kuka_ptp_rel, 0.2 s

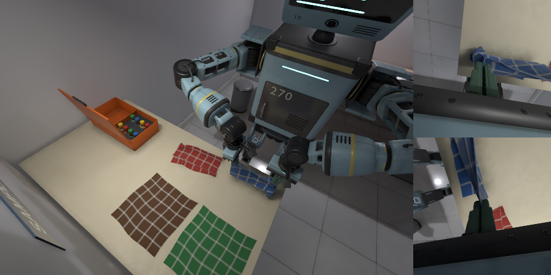R joints 91 33 -99 107 92 -73 -18, 371 -90 161, -14 16 -98, 99 3 -14, 2. L joints 108 25 -118 112 -89 64 84, 372 91 165, 0 -1 -100, -1 -100 1, 3. Torso joints 518. Base. Camera 855 31 831, -58 -33 -74, -54 84 6

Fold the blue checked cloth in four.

R: PTP_REL {A1 -1.46, A2 -1.53, A3 -0.67, A4 -5.07, A5 -0.22, A6 1.07, A7 -3.56}
R: GRIP(0.2)
L: PTP_REL {A1 -2.49, A2 -1.26, A3 -0.40, A4 -5.19, A5 -0.27, A6 -0.87, A7 -3.35}
L: GRIP(0.5)
